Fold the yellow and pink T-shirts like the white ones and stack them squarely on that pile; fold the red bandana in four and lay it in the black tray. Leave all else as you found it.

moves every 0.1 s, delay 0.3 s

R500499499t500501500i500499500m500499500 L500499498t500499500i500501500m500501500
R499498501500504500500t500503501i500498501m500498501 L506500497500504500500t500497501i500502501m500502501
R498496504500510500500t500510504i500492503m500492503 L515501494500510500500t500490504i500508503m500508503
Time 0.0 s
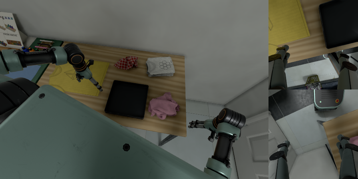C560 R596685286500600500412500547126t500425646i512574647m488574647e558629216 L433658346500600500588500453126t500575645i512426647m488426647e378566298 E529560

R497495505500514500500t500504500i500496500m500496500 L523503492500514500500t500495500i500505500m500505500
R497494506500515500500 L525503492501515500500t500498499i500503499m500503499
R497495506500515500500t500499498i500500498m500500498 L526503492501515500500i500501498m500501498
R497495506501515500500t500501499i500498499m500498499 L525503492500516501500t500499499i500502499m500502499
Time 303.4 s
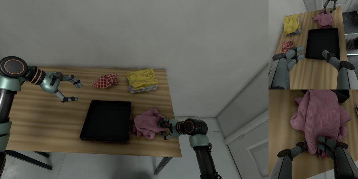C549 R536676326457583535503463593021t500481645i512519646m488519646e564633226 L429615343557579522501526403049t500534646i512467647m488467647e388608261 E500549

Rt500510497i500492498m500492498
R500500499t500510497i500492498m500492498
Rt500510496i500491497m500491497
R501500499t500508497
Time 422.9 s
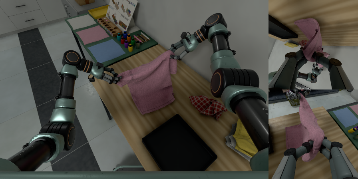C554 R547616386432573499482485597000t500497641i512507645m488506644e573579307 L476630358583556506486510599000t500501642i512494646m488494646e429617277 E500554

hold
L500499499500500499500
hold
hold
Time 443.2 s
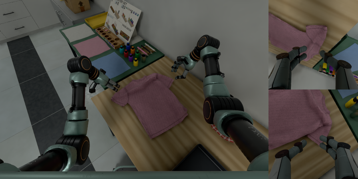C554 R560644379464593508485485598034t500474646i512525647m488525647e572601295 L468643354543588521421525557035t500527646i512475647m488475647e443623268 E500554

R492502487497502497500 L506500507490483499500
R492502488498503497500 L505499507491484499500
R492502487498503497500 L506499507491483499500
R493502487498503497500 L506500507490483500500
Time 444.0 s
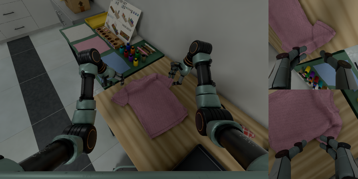C554 R554647369473596505491493599035t500474646i512526647m488525647e567609288 L473643361538591515407537504035t500527646i512475647m488474647e450617277 E500554

R492503487498504497500 L506502507491482502500
R492504486498504498500 L506503507492482502500
R493503487499505498500 L506504507492482502500
R493504487499505497500 L506505507493482503500
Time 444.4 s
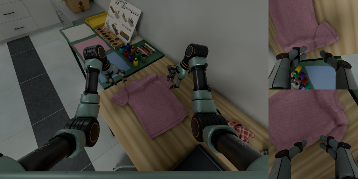C554 R551648364478597504497495600035t500474646i512526647m488525647e563613284 L475644364534593511410536476035t500527646i512475647m488474647e452613281 E500554

R493504487499505497500 L506505507493482503500
R492505486498505498500 L506506507494482503500
R492504486498505498500 L506506508494482504500
R492504487499505498500 L506507507495482505500
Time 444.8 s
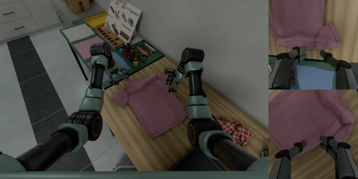C554 R548650358481598503503497600035t500474646i512526647m488525647e560616280 L478646367528596508419528449035t500527646i512475647m488474647e455609285 E500554

R492505487499506498500 L506508507495482505500
R493505487499506498500 L507508507496483506500
R492505486499506498500 L507508507497483506500
R493506486499506498500 L507508507497483506500
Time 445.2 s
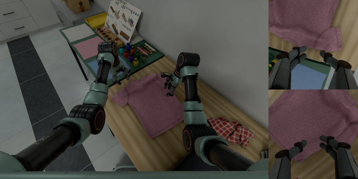C554 R546652354484599502510499600035t500474646i512526647m488525647e555619276 L480649371522597506432519429035t500527646i512475647m488474647e458604289 E500554

R493506486499506498500 L506509507498483507500
R492506487499507498500 L507509508499483507500
R493505487499507498500 L506509507500485507500
R495503492499504499500 L503504504500491504500
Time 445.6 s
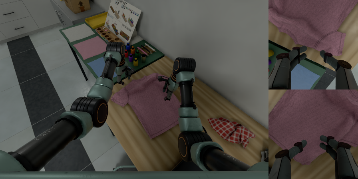C554 R543655348487599502518500598035t500474646i512526647m488525647e551622270 L483653374512599504451510414035t500527646i512475647m488474647e461598294 E500554

hold
R499499499 L499499498
hold
hold
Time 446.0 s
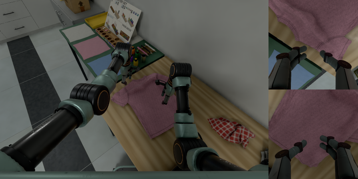C554 R540658343490599502528501596035t500474646i512526647m488525647e547624266 L485658378501600503471503404035t500527646i512475647m488474647e463587300 E500554

B502503494
R500499499 B505509484
B509516472
L498499499500500500500 B513522460
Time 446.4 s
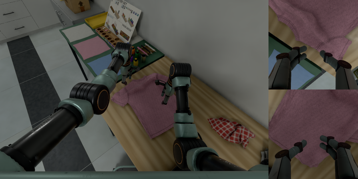C554 R540658343490599502528501596035t500474646i512526647m488525647e547624266 L485658378502600503472504404035t500527646i512475647m488474647e463588300 E500554

B517528449
B520532441
B523537433
B525540427
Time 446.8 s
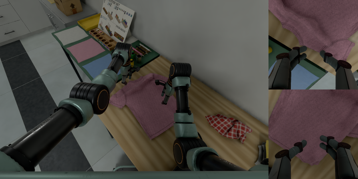C554 R540658344490599502528501596035t500474646i512526647m488525647e545624267 L485657378501600503472504404035t500527646i512475647m488474647e462588302 E500554

B527542423
B528542420
B529544417
B528543419
